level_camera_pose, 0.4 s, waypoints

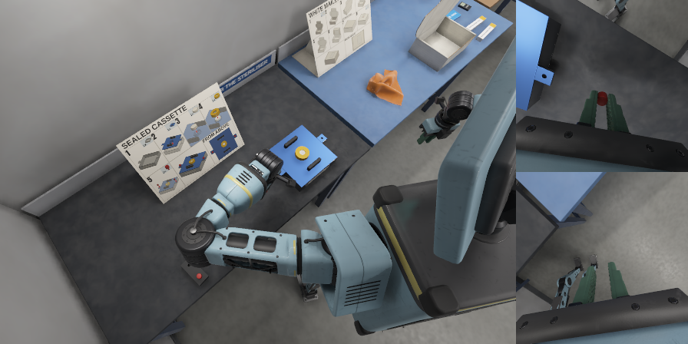R 659 929 576, 0 100 0, 98 0 20, 22. L 45 973 385, 0 100 0, -58 -1 -81, 16. Base. Camera 1089, 2 91 42, 100 -2 0
R665732394500600500598500520022 L511743346500600500442499419016 B500500500

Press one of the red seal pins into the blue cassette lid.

L534743367499600500442500419000
